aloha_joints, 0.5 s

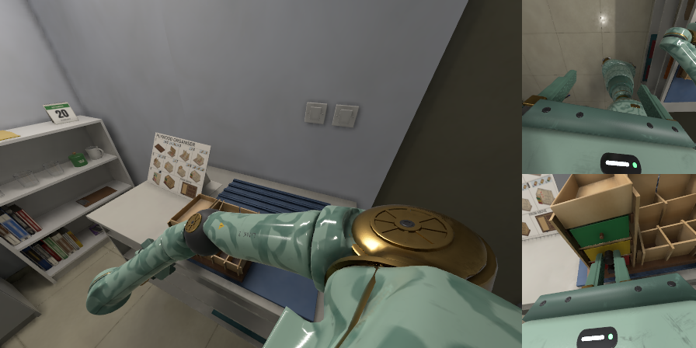R joints 76 -5 -118 46 97 -136 8, 553 -188 86, 24 -89 -39, -97 -26 0, 17. L joints 143 45 -115 109 159 -110 92, 403 219 413, 0 0 -100, 0 -100 0, 110. Torso joints 377. Base. Head -51 33. Camera 109 -70 614, 52 -66 -54, -78 -62 0
[2.488, 0.792, -2.010, 1.902, 2.776, -1.924, 1.607, 1.00, 1.322, -0.090, -2.067, 0.806, 1.700, -2.374, 0.146, 0.16, 0.377, 0.000, 0.000, 0.000, -0.898, 0.574]

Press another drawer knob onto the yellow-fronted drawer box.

[2.486, 0.789, -2.009, 1.899, 2.776, -1.924, 1.607, 1.00, 1.316, -0.079, -2.067, 0.799, 1.673, -2.344, 0.122, 0.00, 0.377, 0.000, 0.000, 0.000, -0.897, 0.574]
